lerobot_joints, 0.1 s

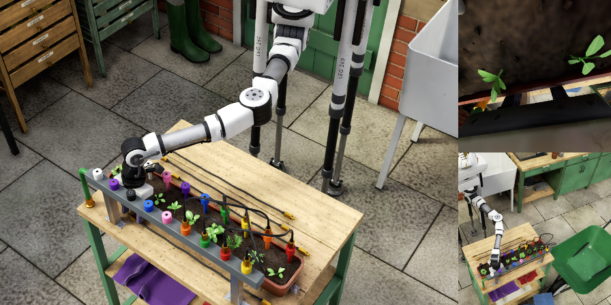R joints -10 89 95 56 96 75 145, 922 -211 862, 21 -4 -98, 21 98 0, 48. Torso joints 637. Base. Camera 1743 504 2199, -63 -30 -72, -43 90 -1
{"j1.pos": -10.4, "j2.pos": 88.8, "j3.pos": 94.7, "j4.pos": 56.2, "j5.pos": 95.5, "j6.pos": 75.2, "j7.pos": 145.1, "grip.pos": 43, "t1.pos": 637.3, "forward.pos": 0.0, "left.pos": 0.0, "turn_left.pos": 0.0}

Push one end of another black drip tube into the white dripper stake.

{"j1.pos": -10.0, "j2.pos": 88.3, "j3.pos": 94.5, "j4.pos": 54.9, "j5.pos": 95.1, "j6.pos": 75.0, "j7.pos": 145.9, "grip.pos": 7, "t1.pos": 636.9, "forward.pos": 0.0, "left.pos": 0.0, "turn_left.pos": 0.0}
